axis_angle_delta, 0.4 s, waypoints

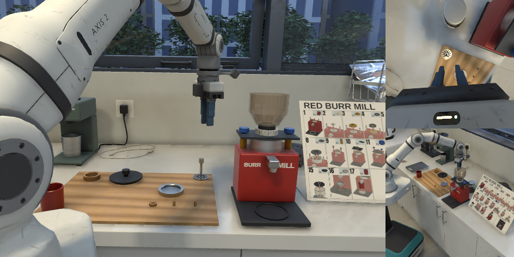R 532 455 1000, 0 1 -100, 2 -100 -1, 27. Base. Camera 154 -308 1158, 39 90 -21, 92 -39 2

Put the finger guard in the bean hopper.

position: -0.9 1.7 -12.6; rotation: 0.96 -0.28 -0.07 0.2
base: 0.0 0.0 0.0
